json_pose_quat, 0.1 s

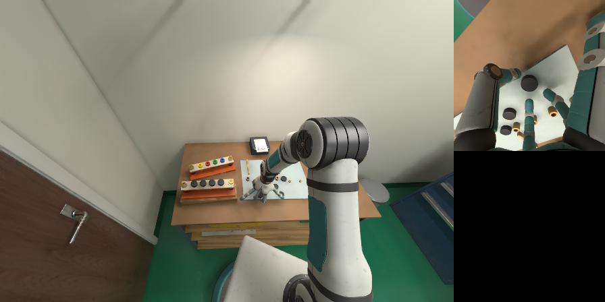R 467 201 891, 0 1 -100, 91 42 0, 55, tips 0 -36 147, 113 -36 129, 21 29 146, -21 29 146, -111 -36 131. Base. Camera 14 218 1738, 60 25 -76, 39 -92 0
{"arm": {"position": [0.467, 0.201, 0.891], "rotation": [0.001, -0.538, -0.843, -0.002], "gripper": 0.055, "thumb": [0.000, -0.036, 0.147], "index": [0.113, -0.036, 0.129], "middle": [0.021, 0.029, 0.146], "ring": [-0.021, 0.029, 0.146], "little": [-0.111, -0.036, 0.131]}, "base": [0.000, 0.000, 0.000]}

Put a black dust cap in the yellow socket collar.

{"arm": {"position": [0.468, 0.201, 0.880], "gripper": 0.047, "thumb": [0.000, -0.030, 0.147], "index": [0.112, -0.037, 0.130], "middle": [0.018, 0.024, 0.146], "ring": [-0.018, 0.024, 0.146], "little": [-0.113, -0.036, 0.129]}}
